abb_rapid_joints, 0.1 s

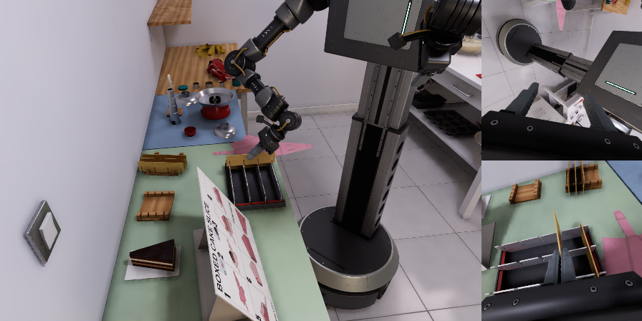R joints 37 37 -97 108 -12 -100 -38, 409 -290 105, 55 -49 -68, -67 -74 0, 2. L joints 122 39 -110 108 -71 68 -74, 376 202 567, -61 -35 -71, -61 -35 70, 80. Torso joints 915. Base. Camera 1207 404 851, -59 -55 -59, -67 74 -3
T_ROB_R: MoveAbsJ [37.4,37.2,-97.5,107.6,-12.1,-100.2,-38.4], vmax, fine, tool0;
T_ROB_R: g_MoveTo 1.7;
T_ROB_L: MoveAbsJ [122.1,38.7,-110.0,108.4,-70.8,67.7,-73.8], vmax, fine, tool0;
T_ROB_L: g_MoveTo 80.1;
Set_torso [914.8];
Set_base [0.0,0.0,0.0];

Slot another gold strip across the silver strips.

T_ROB_R: MoveAbsJ [37.8,36.4,-99.2,105.4,-12.5,-98.8,-36.4], vmax, fine, tool0;
T_ROB_R: g_MoveTo 0.0;
Set_base [0.2,0.0,0.0];
